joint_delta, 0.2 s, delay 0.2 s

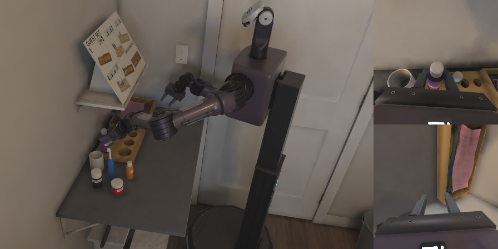R joints 2 1 -15 107 17 -75 67, 557 -147 118, 55 4 -83, 78 34 53, 45. L joints 72 57 -103 93 -14 -43 -68, 650 308 124, 78 16 -61, 20 -98 0, 39. Torso joints 836. Base. Camera -232 1370 1160, 32 -75 -57, -90 -44 7

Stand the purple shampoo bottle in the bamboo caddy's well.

L495497494495516500494496 B500500500
